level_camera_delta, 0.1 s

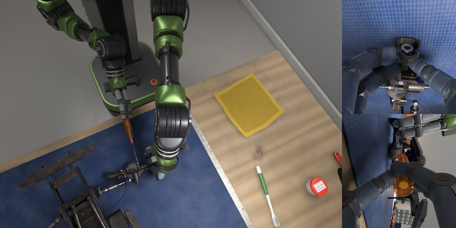R -106 674 247, 31 10 -95, 20 -98 -4, 1, tips 0 -10 144, 12 -1 144, -12 17 145. L -19 694 104, -32 95 1, 31 12 -94, 9, tips 0 20 144, 12 -8 144, -12 -3 145. Camera 722, 6 93 36, 100 -6 0

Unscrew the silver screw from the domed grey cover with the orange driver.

R496499498476492576499t500528483i500496498m500459474 L500501500500500500491t500466482i500534476m500519490
